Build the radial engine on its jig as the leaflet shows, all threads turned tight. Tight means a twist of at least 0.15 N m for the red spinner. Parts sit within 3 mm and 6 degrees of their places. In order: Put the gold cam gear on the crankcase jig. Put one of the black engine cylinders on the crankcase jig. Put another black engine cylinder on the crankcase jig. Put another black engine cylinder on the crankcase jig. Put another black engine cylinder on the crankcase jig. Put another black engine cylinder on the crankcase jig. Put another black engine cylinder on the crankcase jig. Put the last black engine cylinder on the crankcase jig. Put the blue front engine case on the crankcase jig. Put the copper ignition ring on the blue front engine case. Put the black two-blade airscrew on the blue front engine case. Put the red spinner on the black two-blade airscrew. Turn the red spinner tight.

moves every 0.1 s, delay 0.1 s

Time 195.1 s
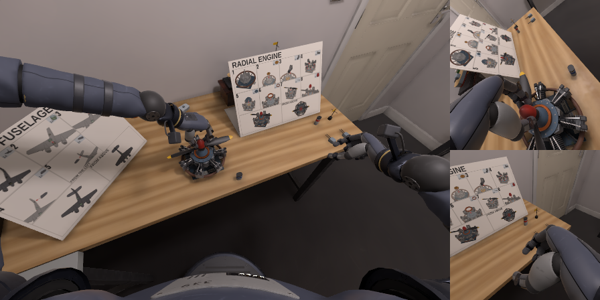C554 R583615331449579535557500582021t515522624i515572625m507543574r490540566l479539560e628592222 L479627346499600500409500458019t516470623i523437624m506436624r490458556l478459551e397539302 E500554

L501498501500525500500t501465484i498515495m500515494r500498499e489543497
L501498501500526500500t501465483m499516493e495539498
L501498501500532500500e505537503
L501499501500543500500
L502499501499546500500
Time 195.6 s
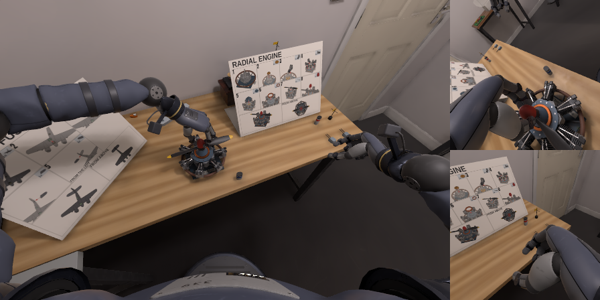C554 R583614331450579535557500582021t515522624i515572625m507543574r490540566l479539560e629592222 L479626346500600501401500516018t516469623i524438624m505436624r490457556l478458550e398559304 E500554

L502498500499540500500
L502498500500527500500
L502498500500512500500e512498507
hold
L502498499500501501500
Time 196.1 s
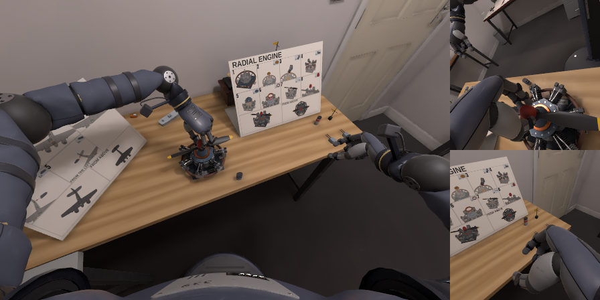C554 R583615331450579535557500582021t515522624i515572625m507543574r490540566l479539560e629592222 L479627346501600500416501554018t516469623i524437624m505436624r490457556l478458550e407562308 E500554

hold
L503498500500500501500t499482494i499508498m501508497
L503498499500498501500t500499500i500500501m500501500
L502498499500497501500t500501500i500499500m500499500
L501498500500497501500t500502500i500497500m499497500
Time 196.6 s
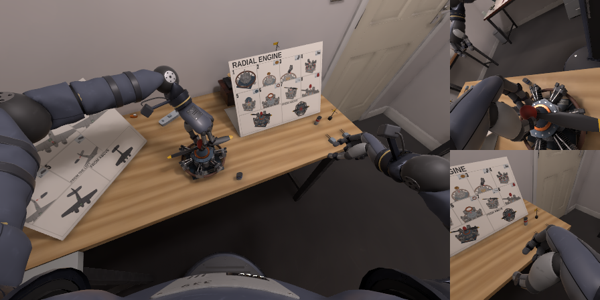C554 R583615331450579535557500582021t515522624i515572625m507543574r490540566l479539560e628592222 L480626346500600500415500552022t517472624i524437625m505435624r490457556l478458550e406562308 E500554

L501498500500490500500t499502499i500496499m499496500
L500497499500478500500t499504499i500494500m500495500r500501502l500501501
L499498499500467501500t498503500m501497501r500504504l500501503
L499499499500461500500t498503501r500501505l501502506e475487485
L499500499500459500500t499501501m501499501r500501503l500501504e480476488
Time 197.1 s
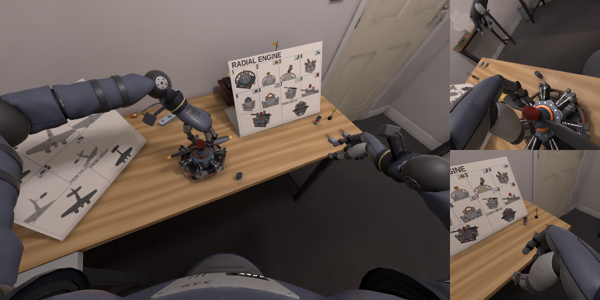C554 R583615331449579535557500582021t515522624i515572625m507543574r490540566l479539560e628592222 L480626346500600500400500509033t516478624i524430625m505430625r490459559l478460553e397559303 E500554

L500500500500464500500r500500506
L500500500500470500500l500500502
L500500499500472500500r500501505e497476497
L500500499500472499500r500500502e500484499
L501501499500472499500l500500502e496506497
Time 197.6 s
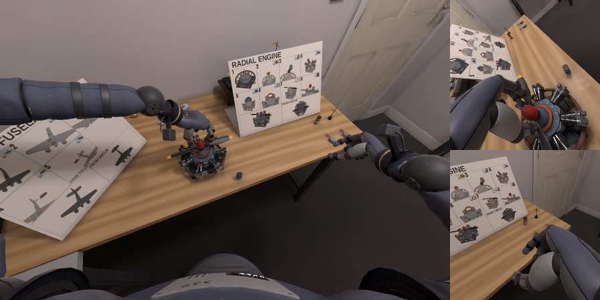C554 R583615331449579535557500582021t515522624i515572625m507543574r490540566l479539560e628591222 L479626346500600500413500451033t515478624i524430625m506429625r490460566l478460557e393547300 E500554

L500502500500472500500
L499502501500479500500
L500500502501489500500t500497500i499501501m500503500l501501501
Lt500489500i499509501m500510500
L500500500500499500500t500492499i499503500m500504499
